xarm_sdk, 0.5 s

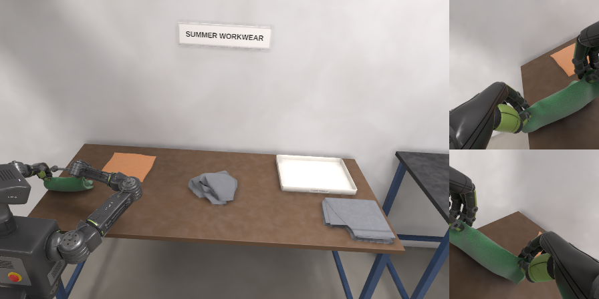R 559 18 106, 22 20 -95, 94 23 26, 0, tips 18 46 122, 21 61 126, 4 57 124, -12 53 122, -27 55 110. L 531 172 104, 27 -14 -95, -95 -16 -25, 0, tips 18 -45 122, 21 -62 127, 3 -58 125, -13 -52 121, -27 -54 109. Base. Camera -759 -790 1154, 85 5 -52, 8 -100 5
right.set_servo_cartesian([559.2, 18.4, 105.5, 164.5, -8.1, 105.8])
right.set_gripper_position(0)
right.move_thumb(18.0, 46.4, 121.8)
right.move_index(20.8, 61.4, 126.2)
right.move_middle(4.1, 56.9, 123.9)
right.move_ring(-12.1, 52.5, 122.0)
right.move_little(-27.2, 55.0, 109.6)
left.set_servo_cartesian([530.7, 171.5, 104.2, -165.3, -10.2, -83.0])
left.set_gripper_position(4)
left.move_thumb(18.5, -44.5, 122.5)
left.move_index(20.5, -61.7, 126.8)
left.move_middle(3.1, -58.3, 125.3)
left.move_ring(-12.6, -51.7, 121.2)
left.move_little(-27.2, -54.1, 109.2)
base.move(0.0, 0.0, 0.0)

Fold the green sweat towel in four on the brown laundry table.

right.set_servo_cartesian([556.4, 18.1, 106.1, 164.8, -8.4, 105.8])
right.move_thumb(20.7, 77.2, 102.7)
right.move_index(19.8, 36.4, 115.5)
right.move_middle(4.7, 48.1, 120.2)
right.move_little(-27.1, 55.0, 109.6)
left.set_servo_cartesian([529.1, 169.4, 104.7, -165.3, -10.2, -82.9])
left.set_gripper_position(0)
left.move_thumb(21.4, -77.7, 102.3)
left.move_index(19.3, -34.6, 115.4)
left.move_middle(4.3, -47.4, 120.0)
left.move_ring(-12.6, -51.5, 121.2)
